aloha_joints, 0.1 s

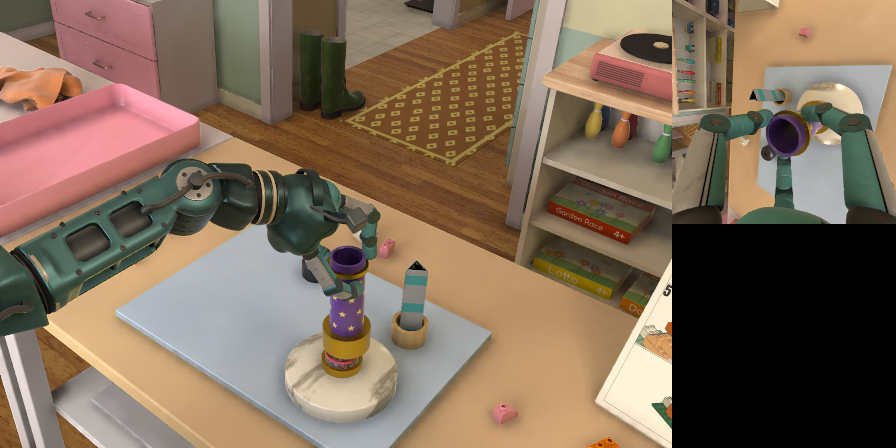R joints 26 0 94 -53 -29 -126, 458 -280 967, 40 -47 -79, -52 60 -61, 40, tips 0 -23 150, 27 16 152, -27 15 152. Torso joints 819. Camera -255 -464 1519, 80 23 -56, 30 -95 3
[0.455, -0.003, 1.649, -0.932, -0.502, -2.195, 0.27, 0.000, -0.023, 0.150, 0.027, 0.016, 0.152, -0.027, 0.015, 0.152, 0.819]

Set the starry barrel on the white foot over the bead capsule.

[0.457, -0.003, 1.648, -0.911, -0.505, -2.212, 0.17, 0.000, -0.018, 0.148, 0.007, 0.009, 0.144, -0.008, 0.008, 0.144, 0.819]
